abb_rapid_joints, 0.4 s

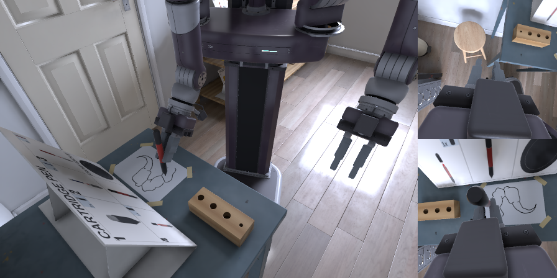R joints -20 28 59 98 35 -44 5, 425 -154 103, 60 -21 -77, -33 -94 0, 15. L joints 32 16 57 101 -62 -36 9, 417 273 162, 58 -26 -78, -40 -92 1, 26. Torso joints 793. Base. Camera 831 119 584, -70 -25 -67, -29 96 -5
T_ROB_R: MoveAbsJ [-19.5,28.3,59.0,98.1,35.3,-43.8,4.8], vmax, fine, tool0;
T_ROB_R: g_MoveTo 14.6;
T_ROB_L: MoveAbsJ [31.6,15.7,57.4,101.0,-62.1,-36.0,8.8], vmax, fine, tool0;
T_ROB_L: g_MoveTo 26.5;
Set_torso [792.8];
Set_base [0.0,0.0,0.0];

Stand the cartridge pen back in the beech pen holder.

T_ROB_R: MoveAbsJ [-28.2,30.8,50.8,93.1,36.1,-34.5,-4.5], vmax, fine, tool0;
T_ROB_R: g_MoveTo 9.4;
T_ROB_L: MoveAbsJ [31.6,15.7,57.4,101.0,-62.2,-36.1,8.8], vmax, fine, tool0;
Set_base [0.1,0.0,0.0];
